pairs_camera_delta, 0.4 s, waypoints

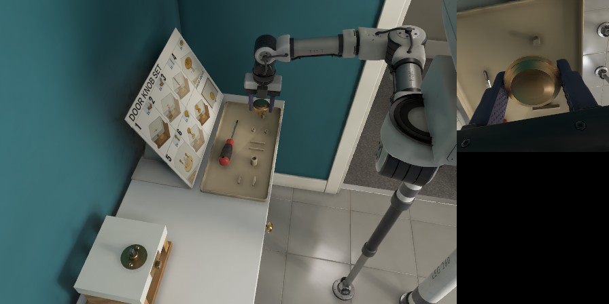R 107 -147 1241, 0 64 77, 99 9 -8, 53. Base. Camera 926, -1 -65 -76

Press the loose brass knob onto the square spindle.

position x=-69 y=+48 z=-123 rotation rx=-0.3 ry=-12.4 rz=-15.3 grip=-10 | base forward=+0 left=+0 turn_left=+0.0
